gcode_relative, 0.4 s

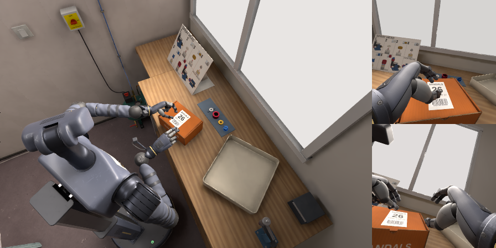R 443 -45 192, 86 -4 -50, 45 -36 81, 50, tips 15 15 125, 24 80 126, 6 79 125, -10 40 66, -22 39 59. L 553 45 163, 28 -74 -61, -93 -7 -35, 26, tips 15 -26 124, 24 -67 125, 6 -68 125, -10 -41 66, -22 -39 60. Base. Camera 61 -441 1223, 39 31 -86, 60 -80 -2

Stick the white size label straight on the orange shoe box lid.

T2 G91 G1 X0.1 Y16.1 Z9.3 A0.0 B0.0 C0.0 S49.9
T2 M100 (thumb) -0.2 11.2 0.0
T2 M100 (index) 0.0 -12.4 0.0
T2 M100 (middle) -0.1 -11.2 0.0
